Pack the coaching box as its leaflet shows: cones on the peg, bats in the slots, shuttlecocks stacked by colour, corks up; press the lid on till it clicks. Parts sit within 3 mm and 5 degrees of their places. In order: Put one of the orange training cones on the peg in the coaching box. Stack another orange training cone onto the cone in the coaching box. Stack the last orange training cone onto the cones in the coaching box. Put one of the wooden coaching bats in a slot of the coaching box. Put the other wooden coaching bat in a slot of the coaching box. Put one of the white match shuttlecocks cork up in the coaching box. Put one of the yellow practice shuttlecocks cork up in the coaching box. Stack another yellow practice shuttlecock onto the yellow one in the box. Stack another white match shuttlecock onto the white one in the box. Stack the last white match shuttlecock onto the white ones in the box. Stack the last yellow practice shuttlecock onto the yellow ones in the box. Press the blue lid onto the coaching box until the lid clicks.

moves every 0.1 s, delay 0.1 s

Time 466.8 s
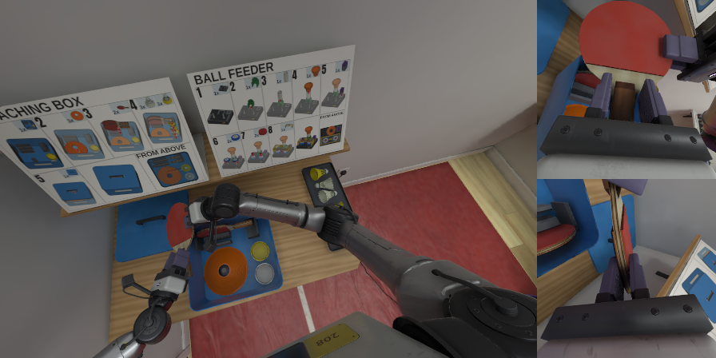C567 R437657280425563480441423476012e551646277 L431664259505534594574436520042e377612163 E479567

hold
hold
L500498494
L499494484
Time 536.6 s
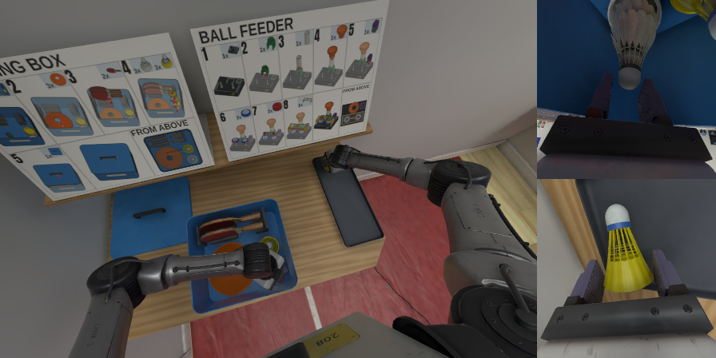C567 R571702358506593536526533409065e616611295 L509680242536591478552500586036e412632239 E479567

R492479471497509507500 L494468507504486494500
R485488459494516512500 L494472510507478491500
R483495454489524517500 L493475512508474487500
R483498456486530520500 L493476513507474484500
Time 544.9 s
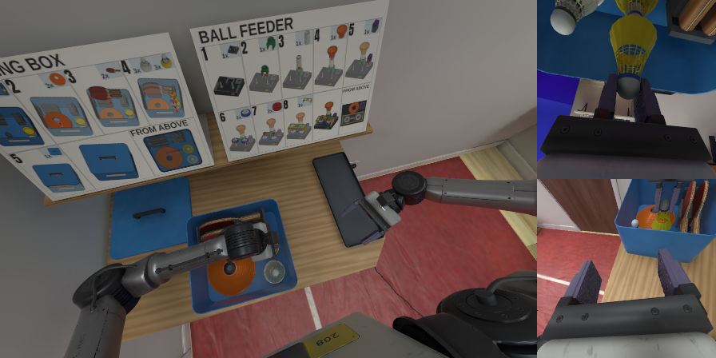C567 R558641273425541448443500582078e651573267 L504668267543590509477501597025e408632234 E479567

L499531500
L499523500
L500517500
L500513500
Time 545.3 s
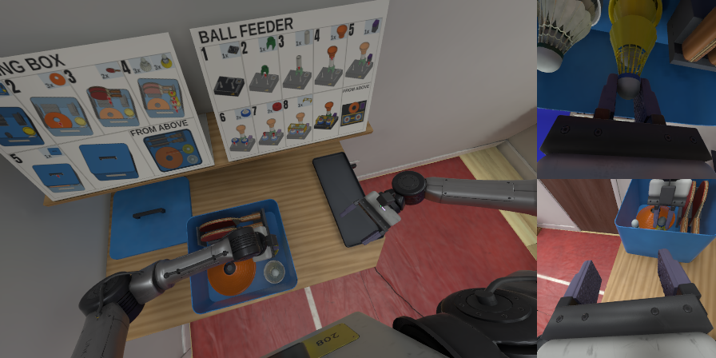C567 R558641273425541448443500582078e651573267 L504680267543590510477501597025e409636230 E479567

L500509500
L500507500500500500511
hold
L500501500
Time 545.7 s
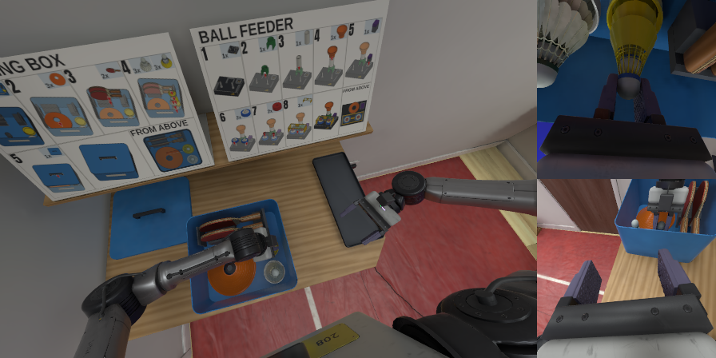C567 R558641273425541448443500582078e651573267 L504684267543590510477501597025e410637228 E479567

hold
hold
hold
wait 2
L500488500
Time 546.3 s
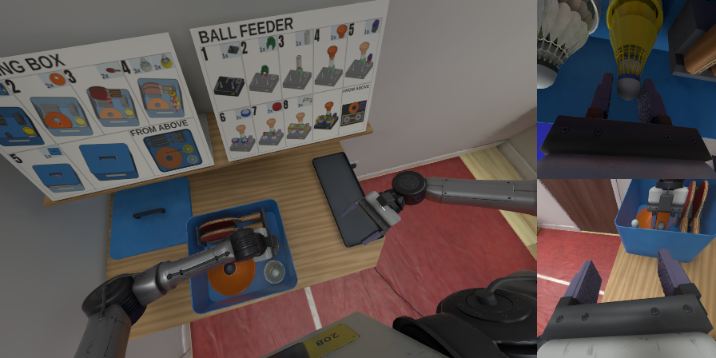C567 R558641273425541448443500582078e651573267 L504684267543590510477501597036e410638228 E479567

L500473500
L497458501
L494448502
L484444506
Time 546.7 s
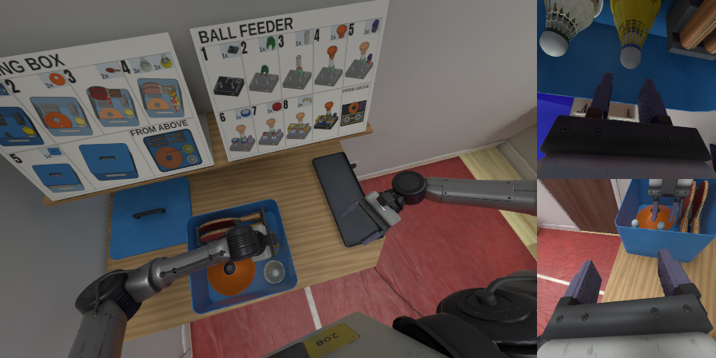C567 R559641273425541448443500582078e651573267 L503671267543590510476501597036e408635231 E479567

L474445510
L465449512
L461452513
L460453514
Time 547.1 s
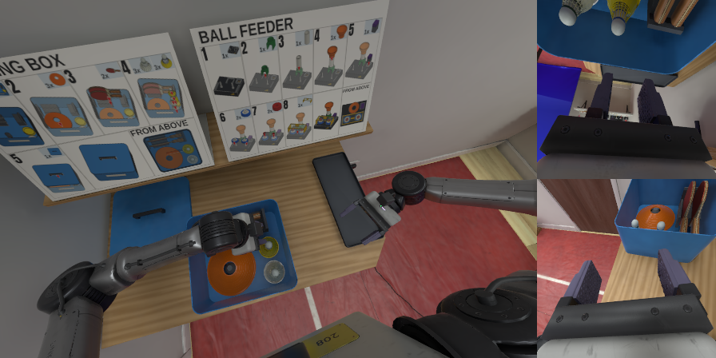C567 R559641273425541448443500582078e651573267 L491648271543590510476501597036e399623236 E479567

L460454515
L461455514
L464458513
L472467510
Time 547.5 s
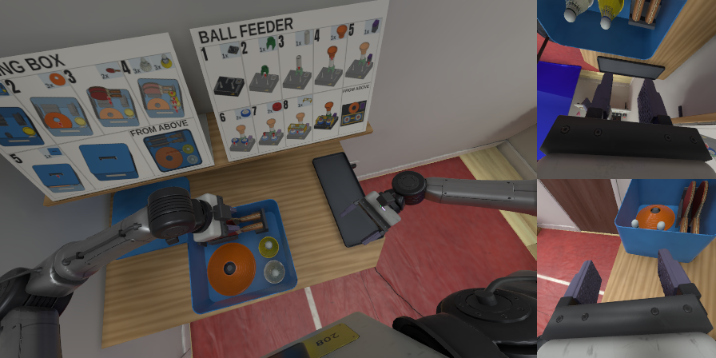C567 R559641273425541448443500582078e651573267 L474628277544589510477501597036e387608234 E479567

L481479507
L491490504
hold
hold
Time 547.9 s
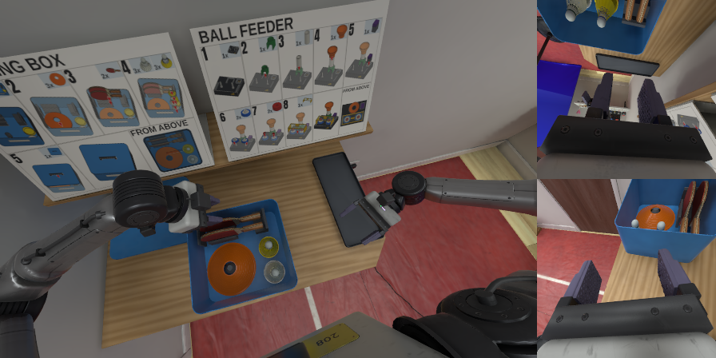C567 R558641273425541448443500582078e651573267 L467620280544589510477501597036e381601232 E479567

L501500500
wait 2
B500498505
B499494519
B498488537
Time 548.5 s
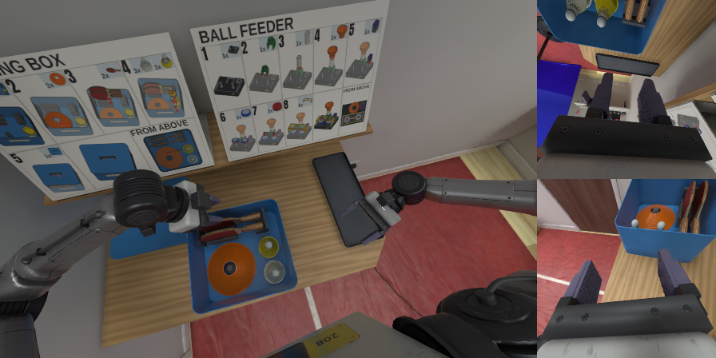C567 R558641273425541448443500582078e651573267 L468620280543590510477501597036e382601232 E479567

R501500500 B498483551
B498482555
B497484550
B497488536
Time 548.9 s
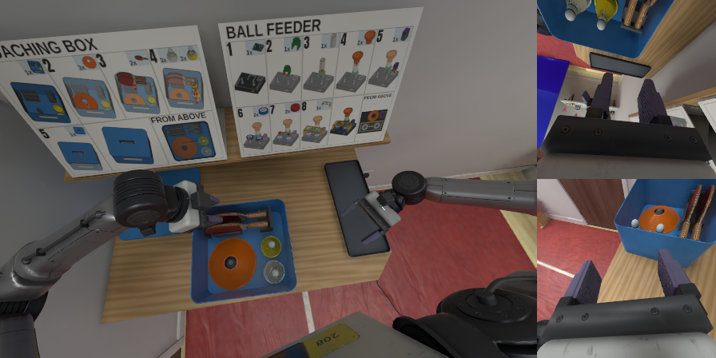C567 R559641273425541448443500582078e651573267 L468620280544589510477501597036e381601232 E479567

B498494517
hold
hold
hold
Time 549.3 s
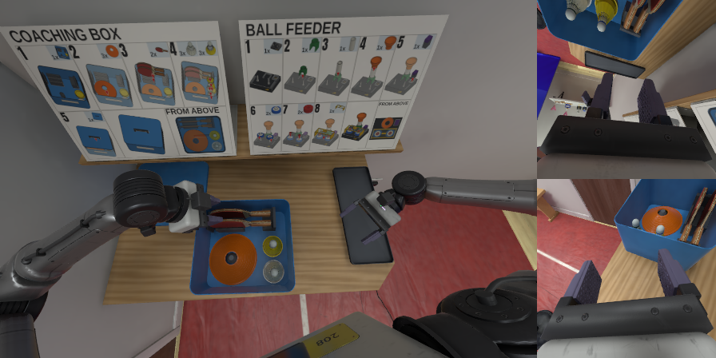C567 R559641273425541448443500582078e651573267 L468620280544589510477501597036e381601232 E479567

hold
hold
hold
R500501500 L500501500
R500506500e500506500 L500506500e500506500
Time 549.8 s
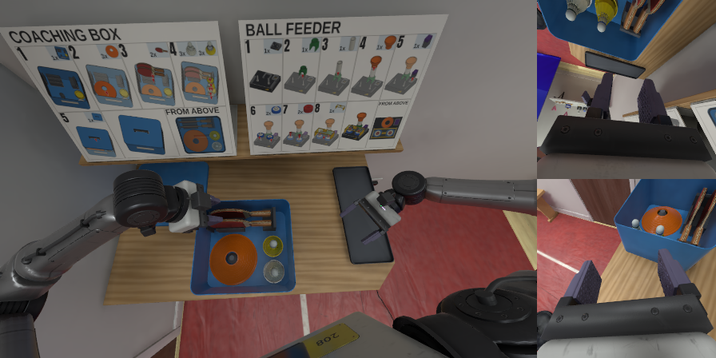C567 R559641273425541448443500582078e651573267 L468620280543590510477501597036e382601232 E479567

R500513500e500513500 L500513500e500513500
R500519500e500519500 L500519500e500519500
R500524500e500523500 L500524500e500522499
R500526500e499525501 L500526500e500524498
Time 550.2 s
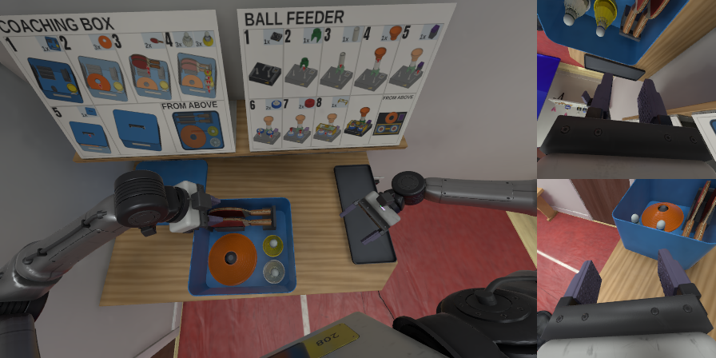C567 R559642273425541448443500582078e651572267 L468620280543590510477501597036e382600232 E479567

R500523500e500522500 L500523500e500522499
R500520500e500520500 L500520500e500520500
R500520500e500520500 L500520500e500520500
R500520500e500520500 L500520500e500520500
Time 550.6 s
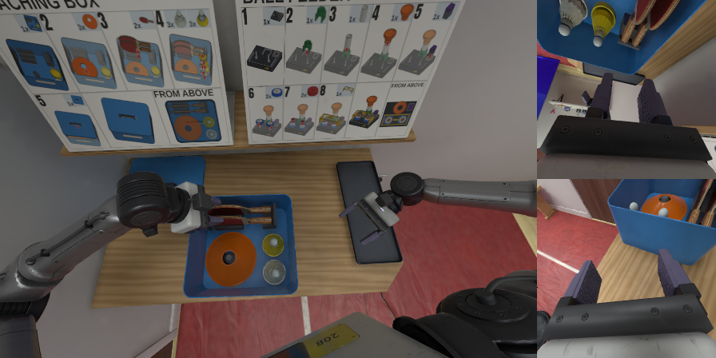C567 R559643273425541448443500582078e651574267 L468622280544590510477501597036e382601232 E479567

R500520500e500520500 L500520500e500520500
R500519500e500519500 L500519500e500519500
R500518500e500518500 L500518500e500519500
R500518500e500518500 L500518500e500518501
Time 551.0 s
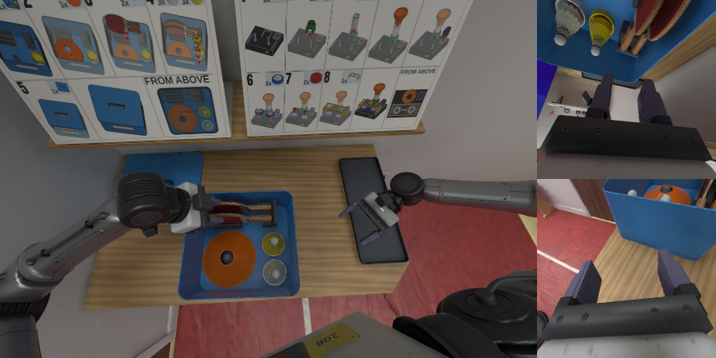C567 R559643273425541448443500582078e651574267 L468622280544590510477501597036e382601232 E479567

R500519500e500519500 L500519500e500519501
R500518500e500519499 L500518500e500520501
R500514500e501515499 L500514500e500517502
R500507500 L500507500e500509502
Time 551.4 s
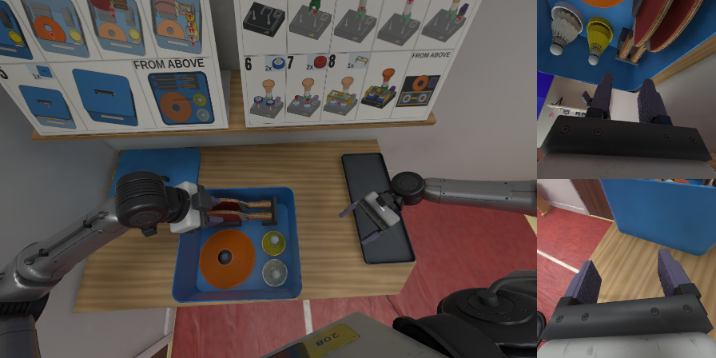C567 R559642273425541448443500582078e651573267 L468621280544590510477501597036e382600232 E479567

hold
hold
hold
hold
hold
